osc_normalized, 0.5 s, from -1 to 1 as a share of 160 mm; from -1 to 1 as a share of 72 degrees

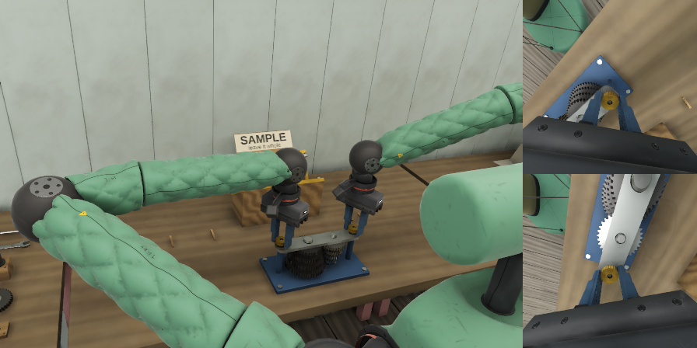R 561 -100 117, 0 0 -100, 86 51 0, 29. L 560 110 117, 0 0 -100, 83 55 0, 29. Base. Camera -244 484 768, 83 -32 -47, -33 -94 6

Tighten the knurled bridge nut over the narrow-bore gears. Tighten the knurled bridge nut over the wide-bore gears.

[-0.004, 0.000, 0.000, 0.004, -0.004, 0.108, 0.20, 0.003, -0.001, -0.006, -0.005, -0.004, 0.121, 0.30, 0.000, 0.000, 0.000]
